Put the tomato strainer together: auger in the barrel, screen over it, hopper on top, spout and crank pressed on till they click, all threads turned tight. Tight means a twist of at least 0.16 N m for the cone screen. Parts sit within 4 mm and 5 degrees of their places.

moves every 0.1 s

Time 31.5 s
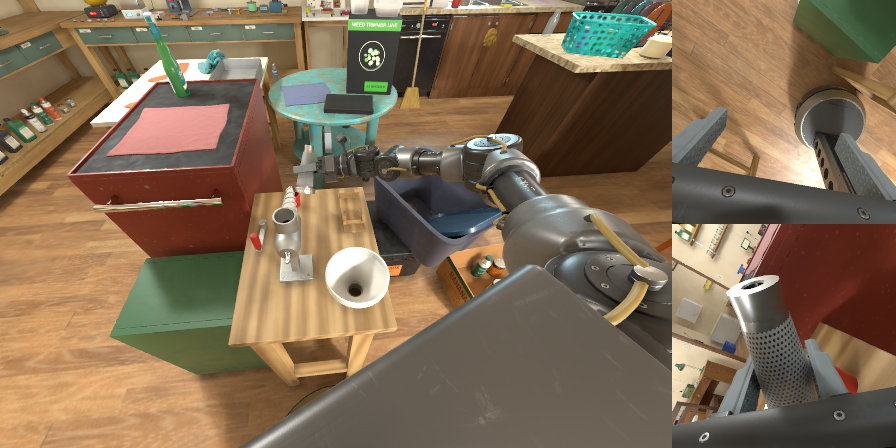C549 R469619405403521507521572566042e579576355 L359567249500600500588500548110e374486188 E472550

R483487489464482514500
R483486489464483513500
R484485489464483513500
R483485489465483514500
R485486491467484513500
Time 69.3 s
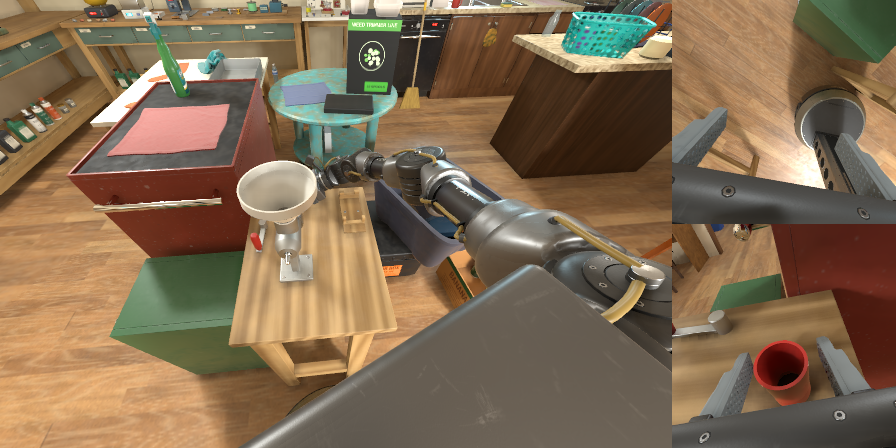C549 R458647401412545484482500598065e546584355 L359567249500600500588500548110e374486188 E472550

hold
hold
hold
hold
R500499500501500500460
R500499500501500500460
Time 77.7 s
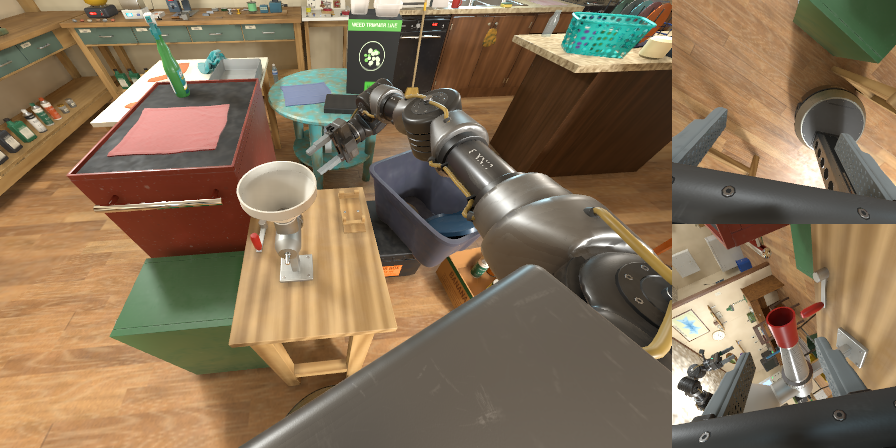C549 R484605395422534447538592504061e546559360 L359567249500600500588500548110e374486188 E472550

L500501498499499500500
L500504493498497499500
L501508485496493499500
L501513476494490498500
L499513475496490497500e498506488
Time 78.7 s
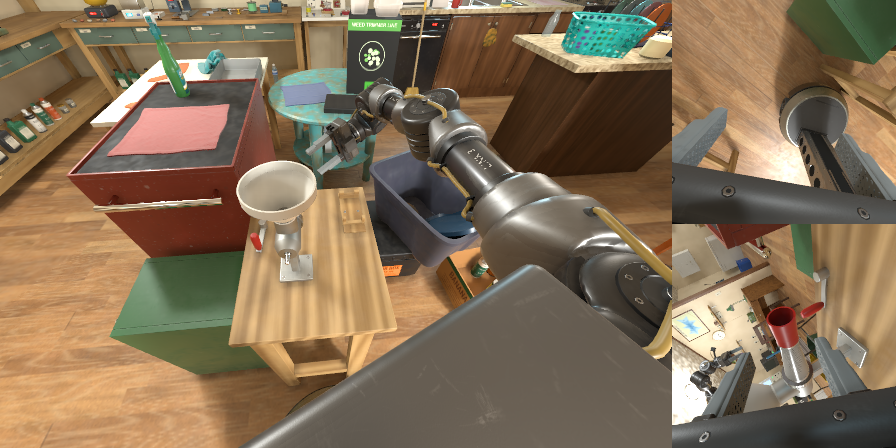C549 R484605395422534447538592504061e545559360 L354576236511599508581486557110e370496174 E472550

L490520495515503494500e489539466
L492524499516505493500
L495528505517507493500
L498531511517508493500
L501533519518510494500e484558487
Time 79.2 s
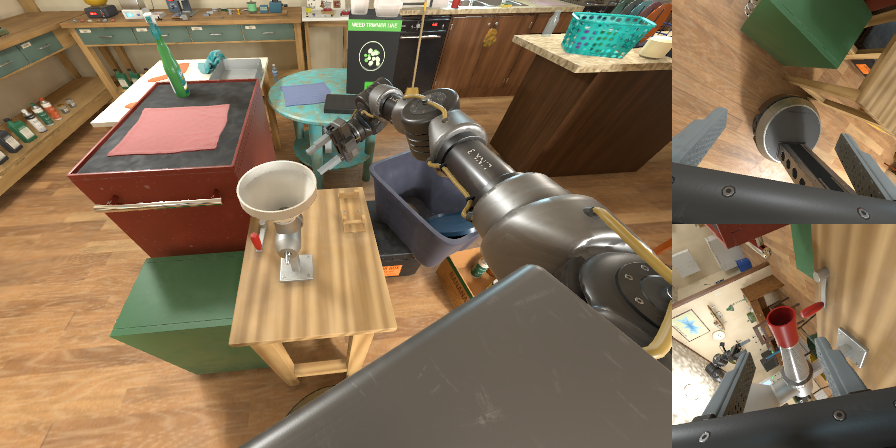C549 R484605395422534447538592504061e545559360 L351589238525591533583462541110e364518159 E472550

L506533528519512494500e483560495
L511533537519514495500e481563504
L516531544519515496500e482560514
L520526553519518498500e482556525
L524520561520520500500e481551535
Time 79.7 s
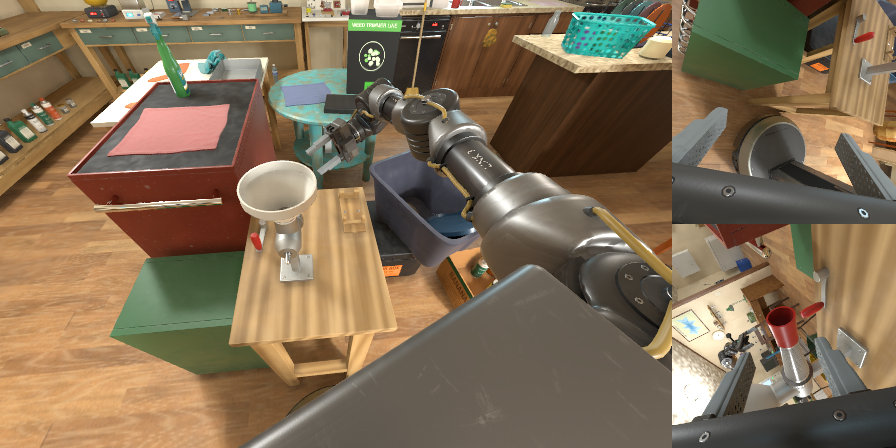C549 R484605395422535447538592504061e545559360 L358604259543574551586449503110e355548163 E472550

L527513565520521502500e482542544
L531506569520522505500e485534551
L535502567518522506500e487524556
L538500563515520505500e489515558
L539497557511519505500e492504559
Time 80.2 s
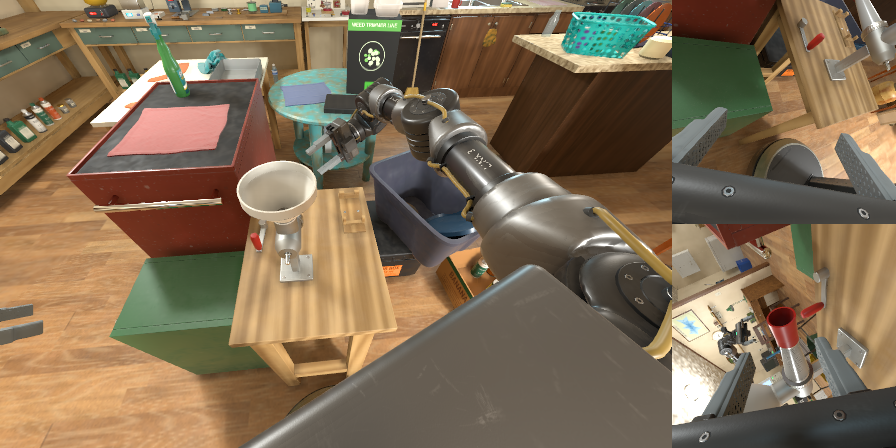C549 R484605395422535447538592504061e545559360 L374607291558562553582460458110e348564189 E472550

L539495552509519507500e495497560
L537492547507518509500e497487560
L536491543507518510500e500482558
L532489539506517512500e503475555
L529489534505516513500e506472551
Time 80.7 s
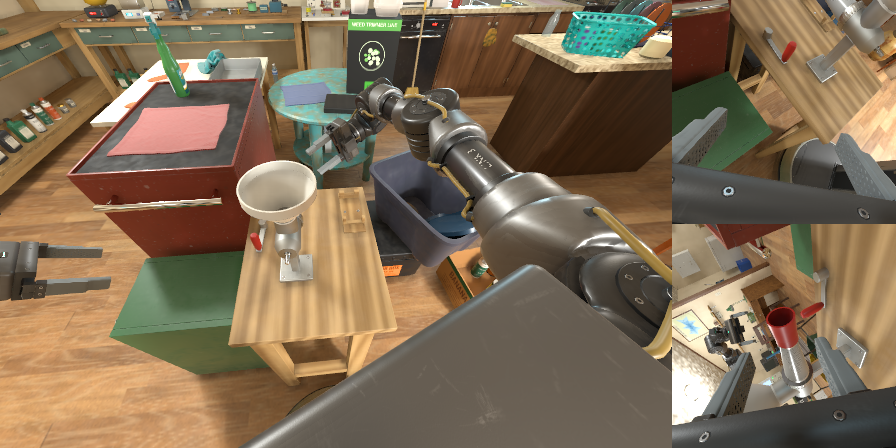C550 R484605395422534447538592504061e545559360 L392603313562566542569479431110e347557217 E472550

L523490528502513513500e510469546
L518492521500511512500e511466539
L513493517499509512500e512466534
L509493513499508512500e513468529
L506493511499506512500e513469524
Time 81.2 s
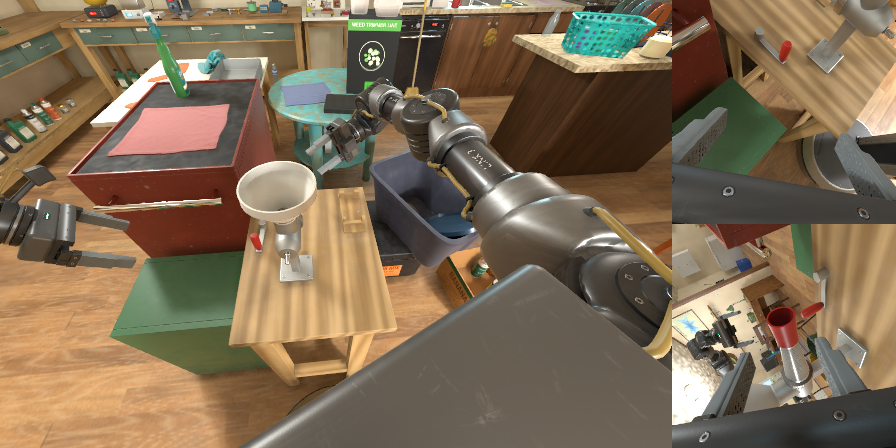C550 R484605395422534447538592504061e545559360 L399599322554578531558492419110e352542236 E472550

L503493509499505511500e513471520
L501494508499504510500e512476517
L500494506499503508500e510481513
L499495505500502507500e508484509
L498496503500502505500e506488506
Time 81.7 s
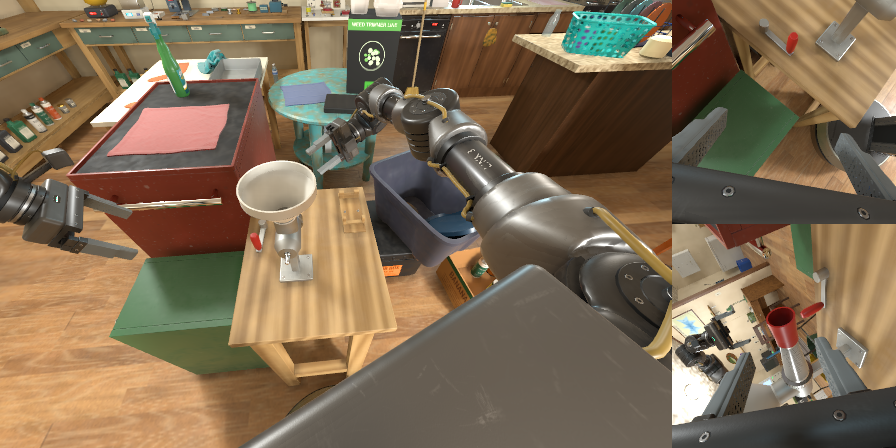C550 R484605395422534447538592504061e545559360 L399596325544585528555499416110e357531244 E472550

Le504492504
hold
hold
hold
L509505510500500500460
L518511522500500500460
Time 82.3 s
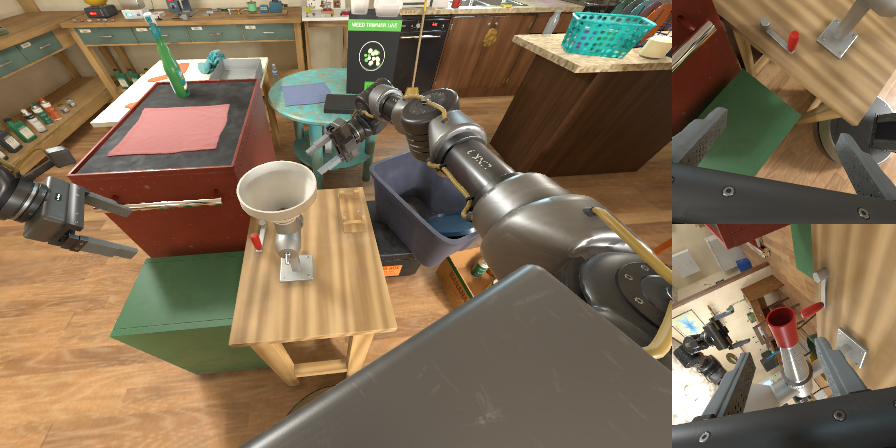C549 R484605395422534447538592504061e545559360 L399596326542586527554500416110e359529246 E472550

L529517535500500500460
L533520542500500500460
L536523544500500500466
L535523543
L532523540
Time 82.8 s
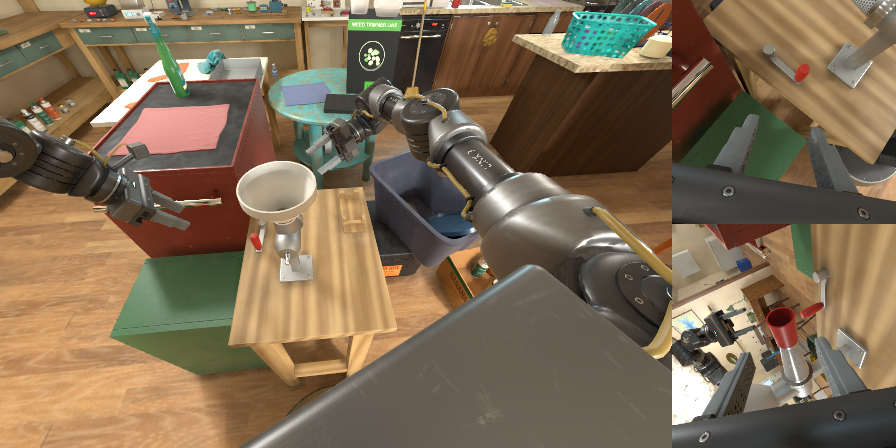C550 R484605395422534447538592504061e545559360 L415606346543587526553499415051e371536266 E472550

L530524537
L527526534e535515533
L525527532
L522528529
L522529527
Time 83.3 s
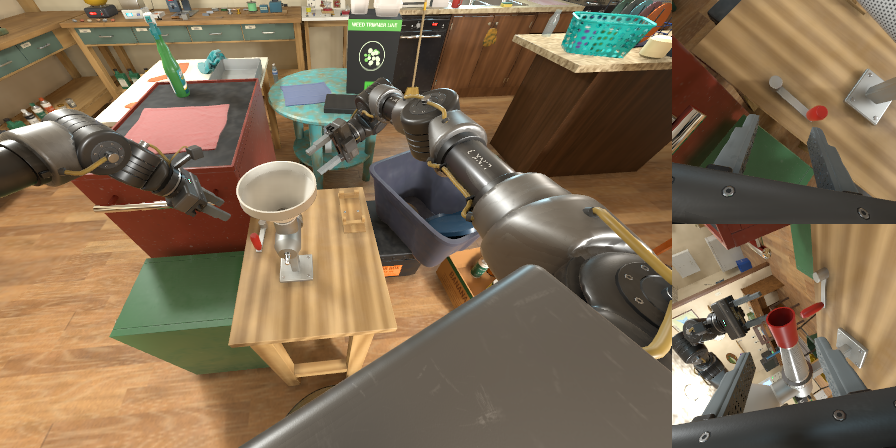C550 R484605395422534447538592504061e545559360 L428619362543587526553499415051e388544283 E472550

L522529527
L520526525
L513517516
hold
hold
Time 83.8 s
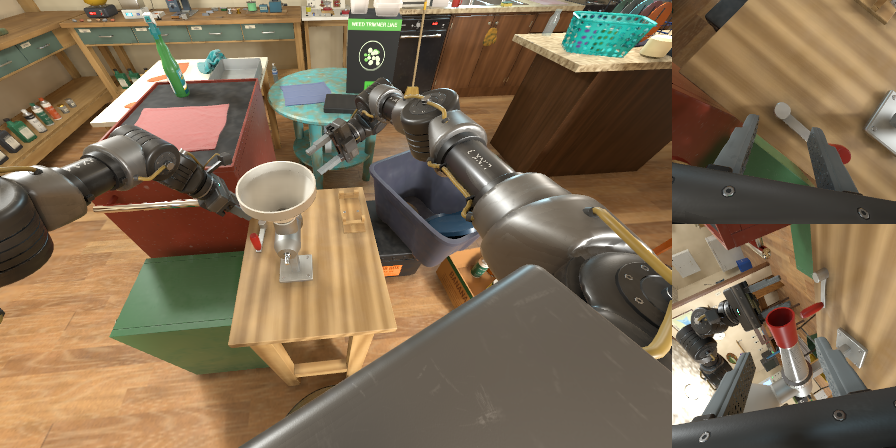C550 R484605395422534447538592504061e545559360 L436629372543586526553500415051e402552291 E472550

hold
hold
hold
hold
L500500501
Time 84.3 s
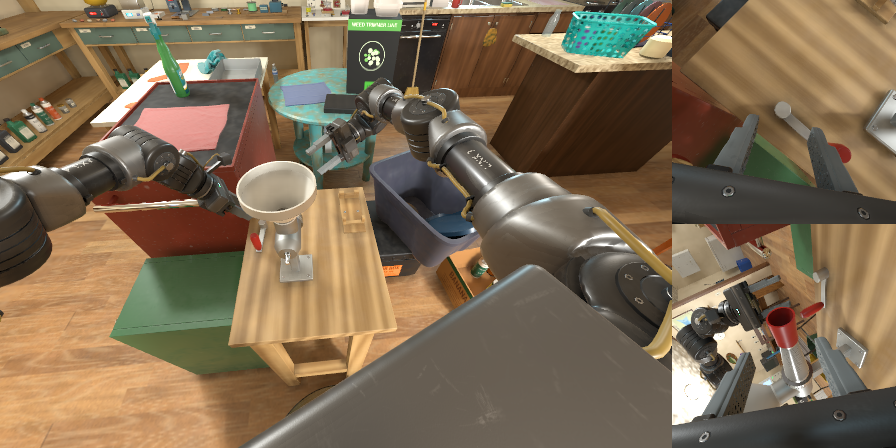C550 R484605395422534447538592504061e545559360 L436629372543586527553500415051e402552291 E472550

hold
hold
hold
L503508501500499500500
L506517503
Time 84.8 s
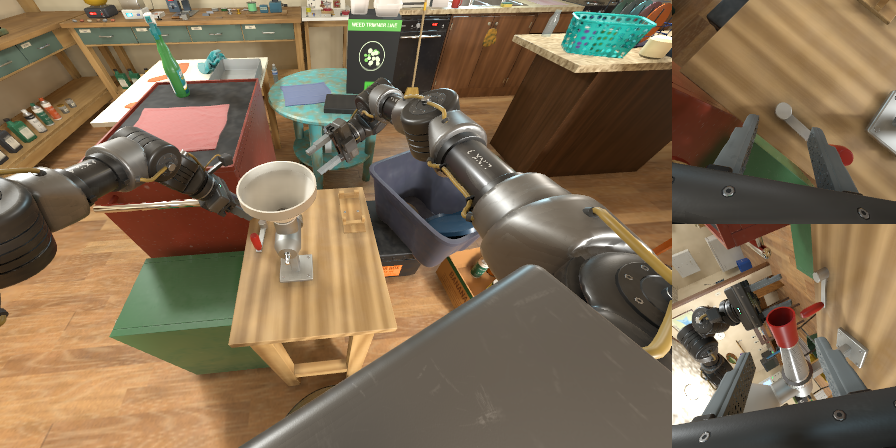C549 R484605395422534447538592504061e545559360 L437631372543586527554500416051e403553291 E472550

L509526504
L510529506
L511529506
L511527506500500501500
L509525506
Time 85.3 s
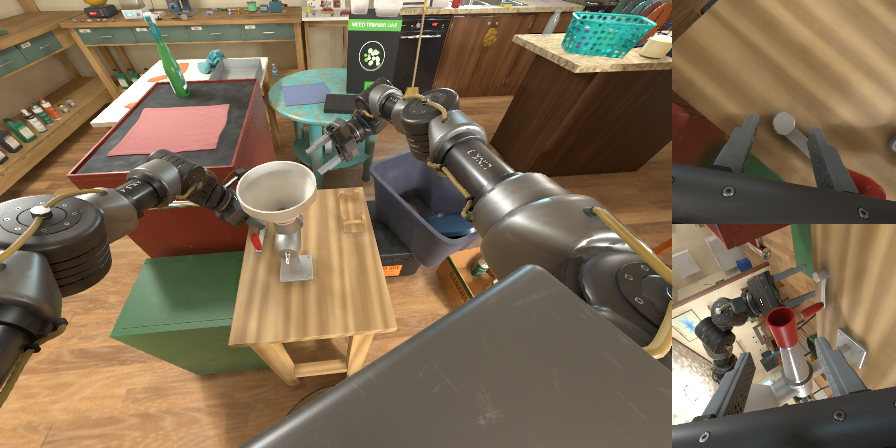C550 R484605395422534447538592504061e545559360 L441643375542587527554500416051e413563294 E472550

L509521506
L505513503
hold
L499500500
hold
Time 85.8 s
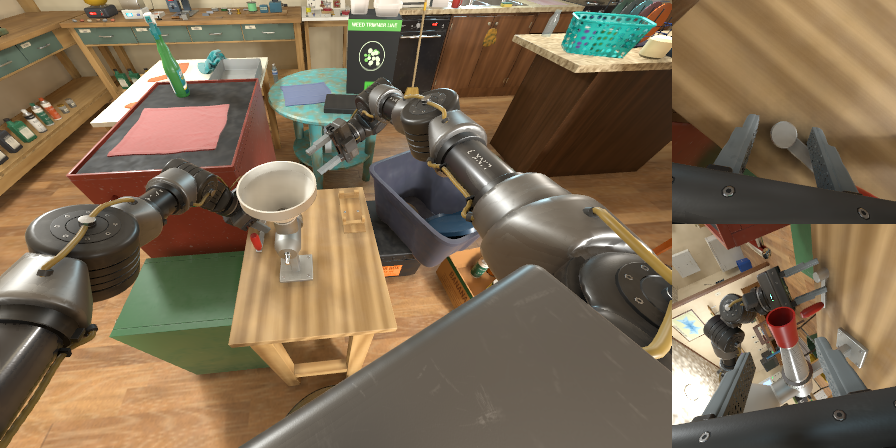C549 R484605395422534447538592504061e545559360 L444649376542587527554500416051e420568295 E472550

L500500500
hold
L500500500500500500460
L500500500500500500460
L500500500500500500460
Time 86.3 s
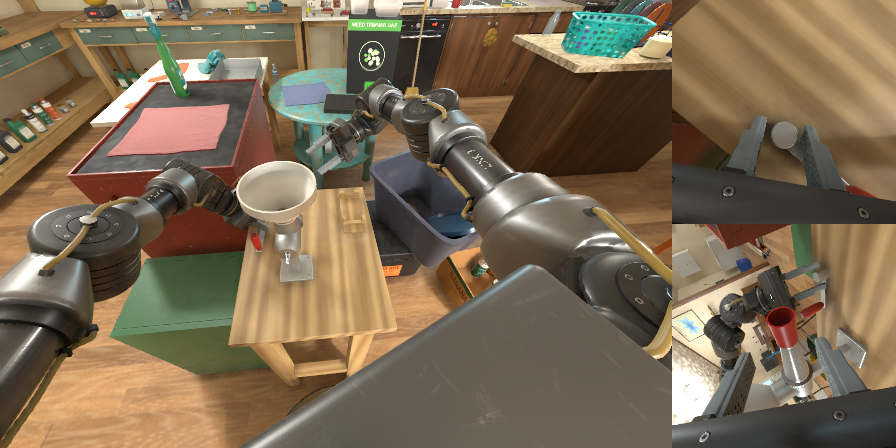C550 R484605395422534447538592504061e545559360 L444649376542587527554500416029e420568295 E472550

L500500500500500500464
hold
hold
L500494500
L500486500
L499476498502500500500
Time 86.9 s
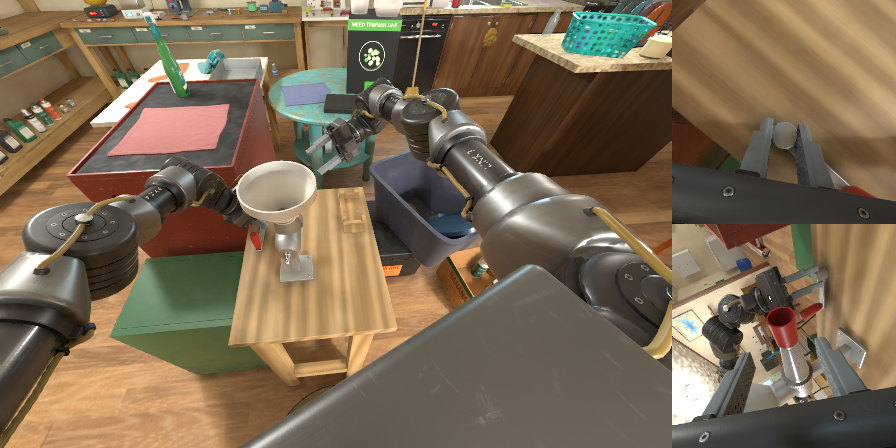C550 R484605395422534447538592504061e545559360 L444647376542587527554500416023e419567295 E472550

L498468494505500500500
L496467489510500500500
L495471483516500500500
L494474480520500501500e431505464
L495476475523500501500e435519456
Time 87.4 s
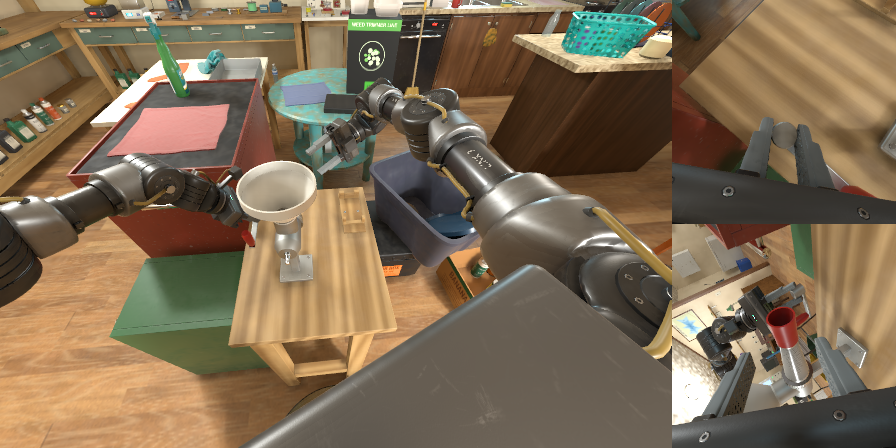C549 R484605395422534447538592504061e545559360 L442633371540580544555518418023e391560285 E472550

L497476468528500502500e439533448
L501477459531500502500
L508478449532500501500
L515481441531500501500
L520485439529500501500
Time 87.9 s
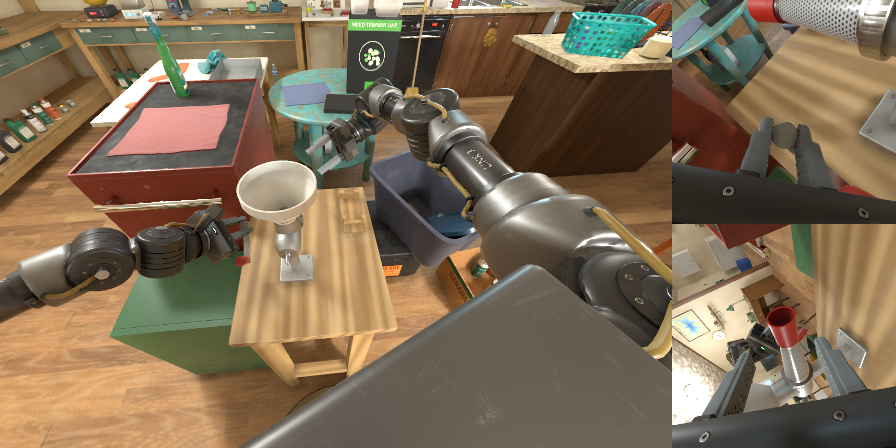C549 R484605395422534447538592504061e545559360 L442623354537555575554553435023e367577258 E472550

L523488439526500501500e493563445
R500500500 L524489440525500501500e507572444
L524490440525499501500e521580440
L524489441527499501500e535582437
L526489444527498501500e543574440
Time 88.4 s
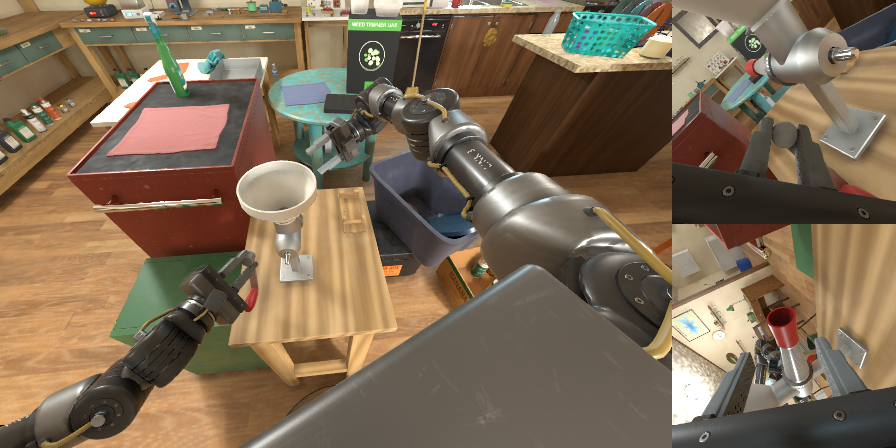C549 R484605395422534447538592504061e545559360 L454616321536516592552578466023e370610230 E472550

L530490455526498501500
L535491470524498501500
L540493487522499502500
L542495499519499501500
L535497509513500501500
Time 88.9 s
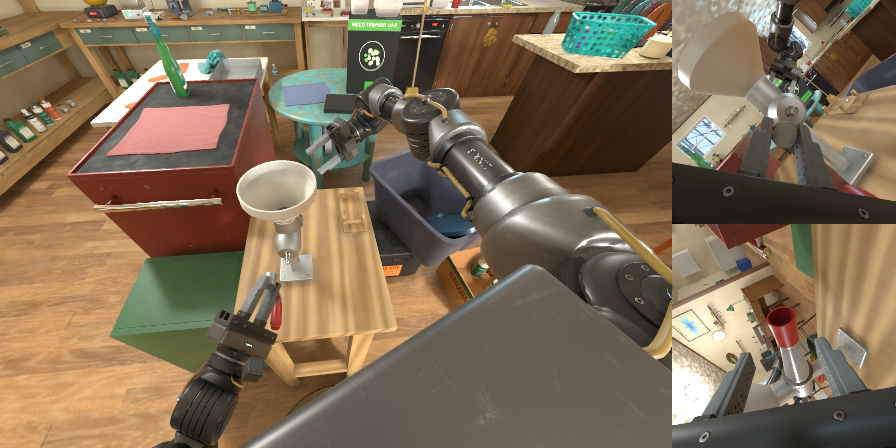C549 R484605395422534447538592504061e545559360 L470612309534481592550586499023e392632218 E472550

L525499512507500500500
L512499509e510502513
hold
hold
hold
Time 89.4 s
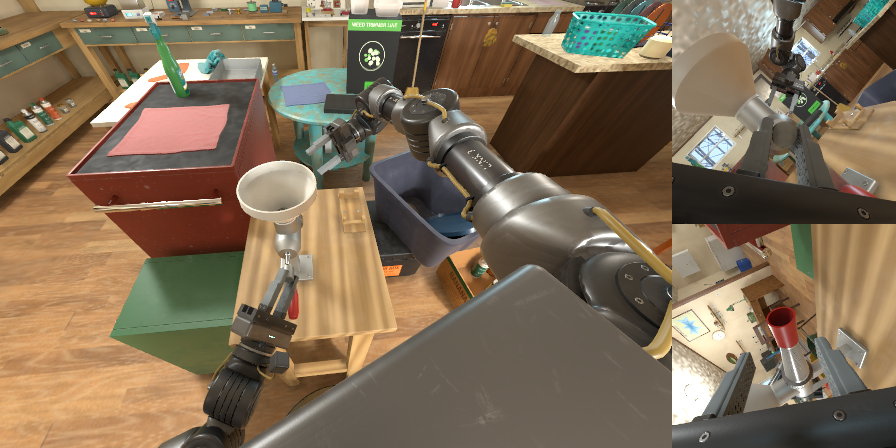C549 R484605395422534447538592504061e545559360 L477612312534475591550586505023e398635222 E472550

hold
hold
L499501500
L498501502501500501500
L497501504
L498500507
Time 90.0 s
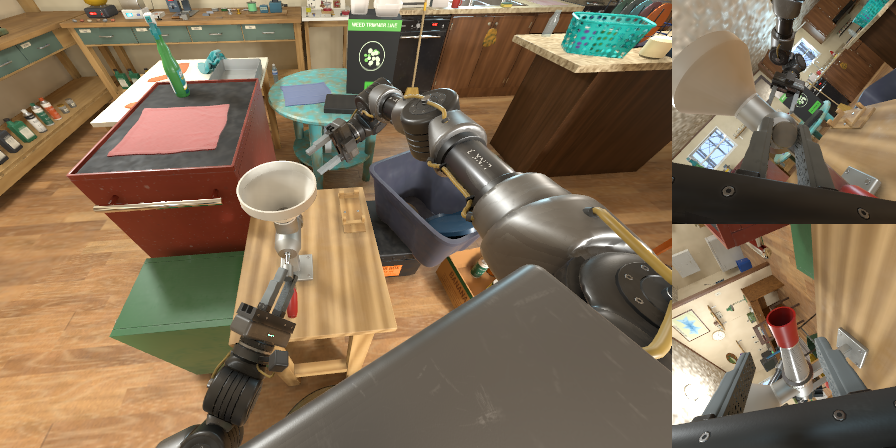C549 R484605395422534447538592504061e545559360 L476612313534475591549587505023e397635223 E472550

L499500508
L499499509
L499499510
L499499511
L499500512
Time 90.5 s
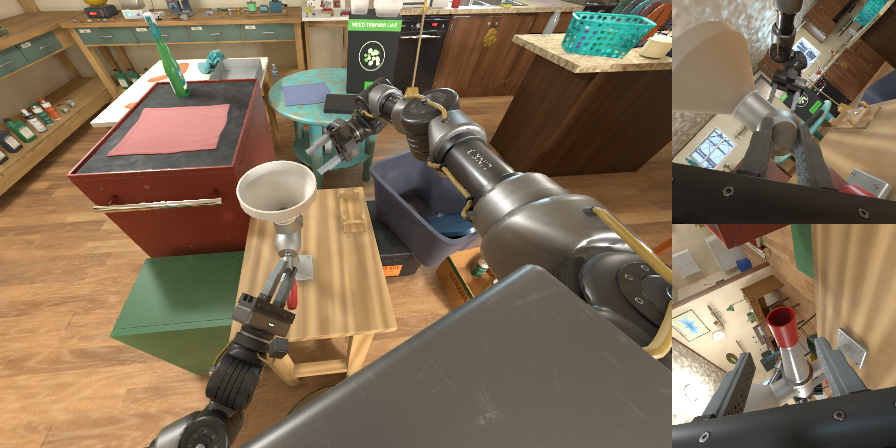C549 R484605395422534447538592504061e545559360 L475612318534475591549587505023e397634226 E472550

L499500512
L499500512
L499499511
L498500511
hold
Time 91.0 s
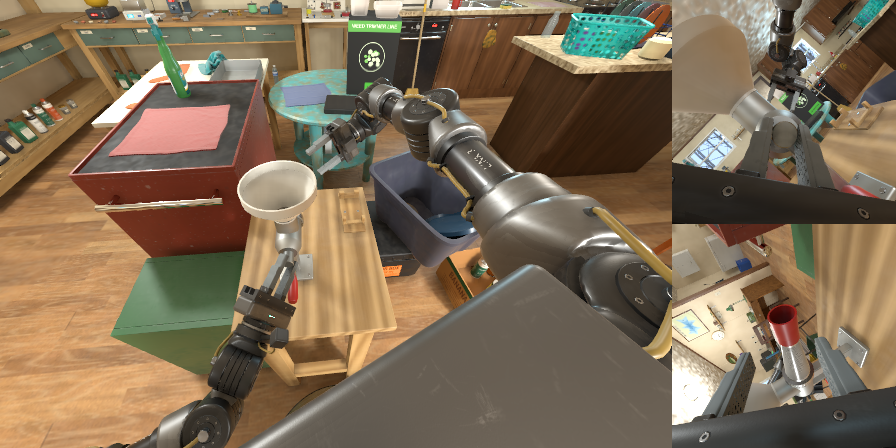C549 R484605396422535447538592504061e545559361 L475612322535475590550587505023e397633230 E472550

hold
L499500506
L499500502
L500500498
L500500495
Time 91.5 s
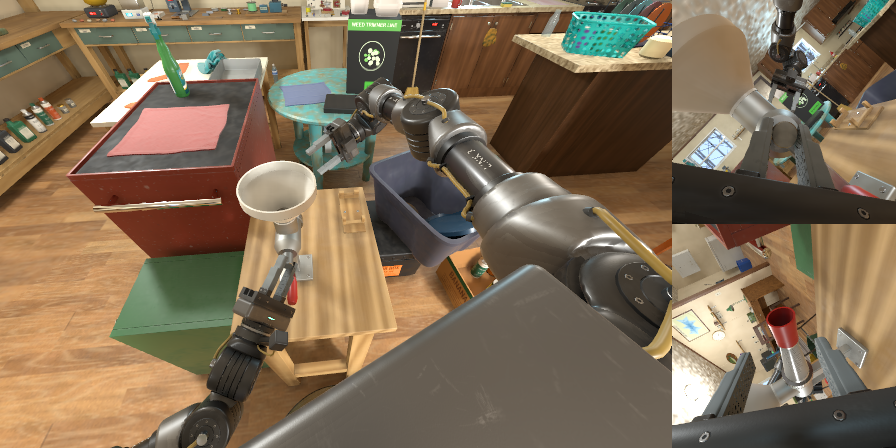C550 R484605395422534447538592504061e545559360 L475612320534475591549587505023e397633227 E472550

L500500494
hold
hold
hold
L500500498500500500522
hold
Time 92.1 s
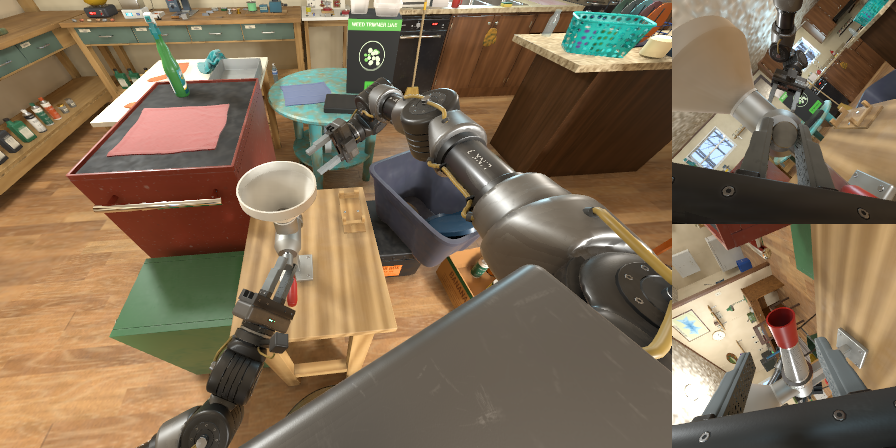C550 R484605395422534447538592504061e545559360 L475612319534475591549587505023e397633227 E472550

hold
L500500498
hold
hold
L499500498
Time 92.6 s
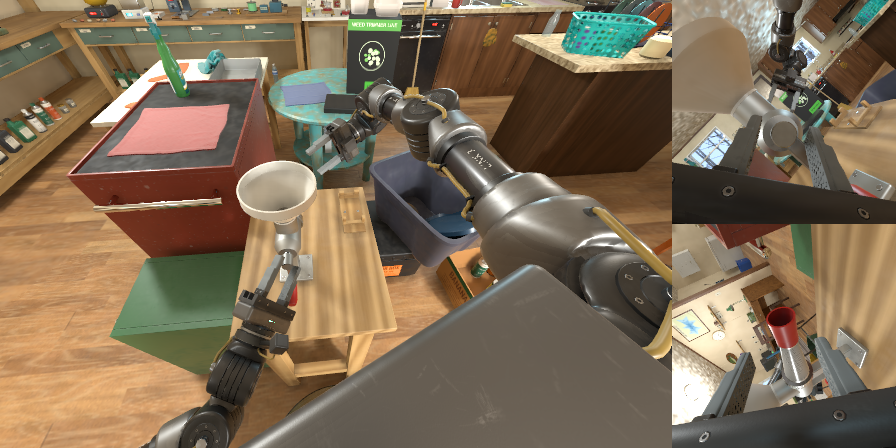C550 R484605395422534447538592504061e545559360 L475612319534475591549587505045e397634226 E472550

L497501495
L495503489
L492506481e492500485
L489506474e488499478
L485504470e484496474
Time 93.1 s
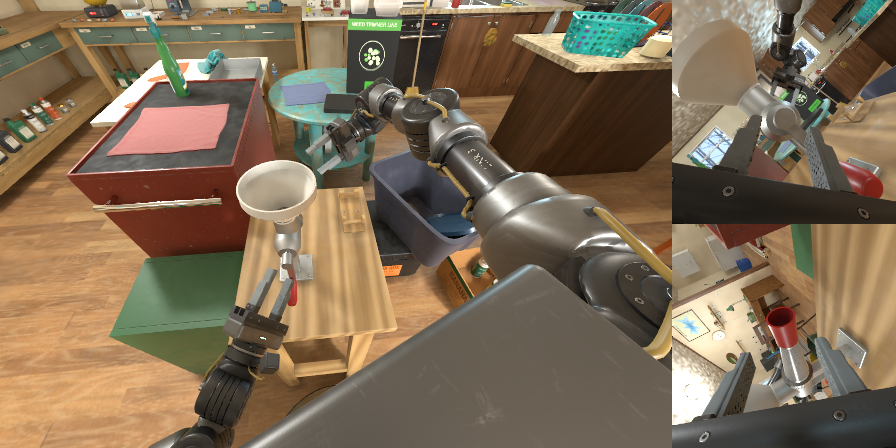C550 R484605395422534447538592504061e545559360 L472614311534475591549587505045e394633221 E472550

L480499468e480492470
L474496466e475487466
L476494472e478487472
L487496484e487492485
hold
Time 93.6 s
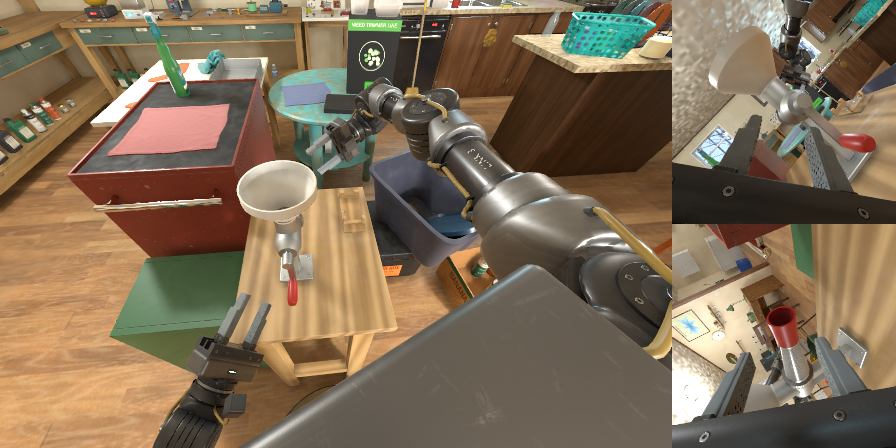C549 R484605395422534447538592504061e545559360 L463612299534475591549587505045e384628208 E472550

hold
L500500501
hold
hold
hold
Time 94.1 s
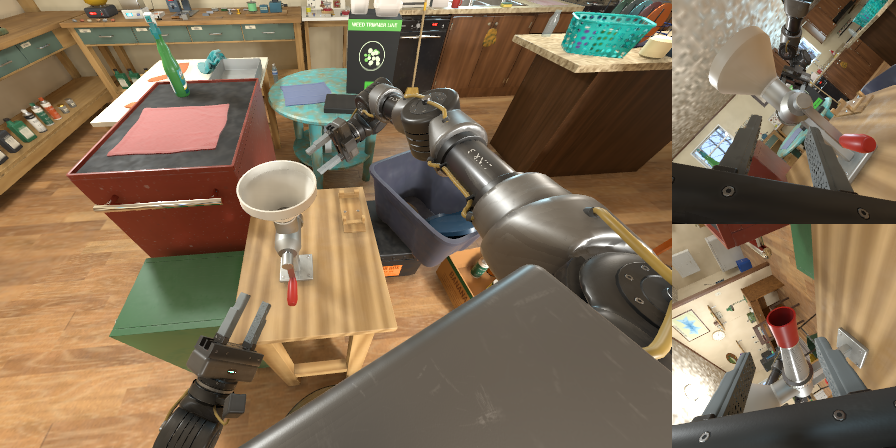C549 R484605395422534447538592504061e545559360 L463612299534475591549587505045e384628208 E472550

hold
hold
hold
hold
hold
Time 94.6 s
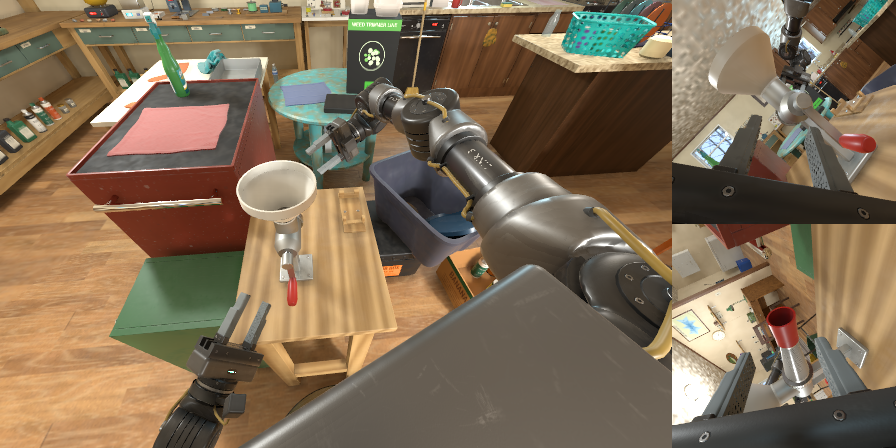C549 R484605395422534447538592504061e545559360 L463612299534475591549587505045e384628208 E472550

hold
hold
hold
hold
hold
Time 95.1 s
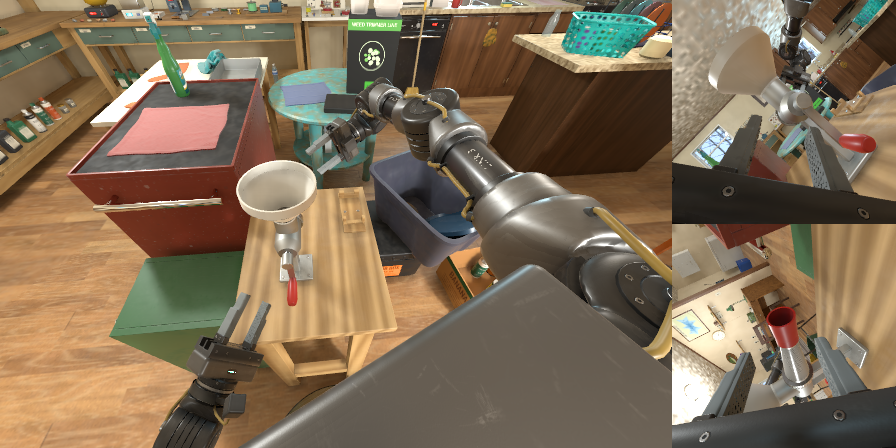C549 R484605395422534447538592504061e545559360 L463612299534475591549587505045e384628208 E472550

done
